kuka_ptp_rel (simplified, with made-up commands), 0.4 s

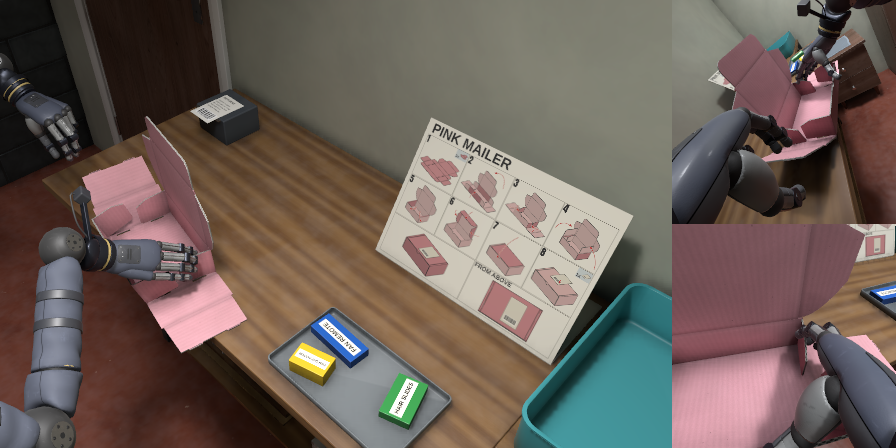R joints 29 12 -43 101 -8 -84 99, 598 -54 834, 39 40 -83, 71 -70 -1, 96, tips 16 -36 106, 22 130 107, 3 131 108, -13 131 105, -31 125 83. L joints 73 47 -73 56 133 -73 -81, 625 270 924, 6 -33 -94, -19 92 -33, 46, tips 15 -16 124, 24 -77 126, 7 -77 125, -10 -40 66, -22 -39 60. Torso joints 656. Base. Camera 160 -929 1750, 55 49 -67, 66 -75 0

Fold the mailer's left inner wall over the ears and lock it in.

R: PTP_REL {A1 -0.01, A2 -0.04, A3 -0.05, A4 0.06, A5 -0.08, A6 -0.09, A7 0.02}
R: SET_index({index_x -1.2, index_y -0.9, index_z -0.1})
R: SET_middle({middle_x 1.0, middle_y -0.1, middle_z 0.1})
L: PTP_REL {A1 7.68, A2 -15.63, A3 -4.97, A4 -7.87, A5 -12.01, A6 -5.81, A7 3.13}
L: GRIP(46.6)
